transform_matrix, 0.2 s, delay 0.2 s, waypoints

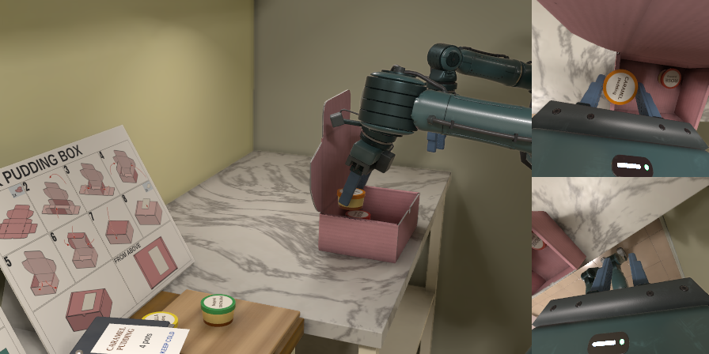R 355 -354 159, 1 0 -100, -34 -94 -1, 30. L 472 -3 128, 35 -4 -94, -12 -99 0, 53. Base. Camera 176 1263 549, 34 -90 -29, -93 -36 1
right matrix: 0.939 -0.344 0.007 0.355 -0.344 -0.939 0.004 -0.354 0.006 -0.006 -1.000 0.159; gripper: 0.030
left matrix: 0.931 -0.115 0.346 0.472 -0.108 -0.993 -0.040 -0.003 0.348 0.000 -0.937 0.128; gripper: 0.053
base: 0.000 0.000 0.000

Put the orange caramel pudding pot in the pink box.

right matrix: 0.940 -0.340 0.010 0.355 -0.340 -0.940 0.003 -0.353 0.008 -0.007 -1.000 0.160
left matrix: 0.932 -0.100 0.347 0.491 -0.093 -0.995 -0.036 -0.064 0.349 0.001 -0.937 0.122; gripper: 0.052
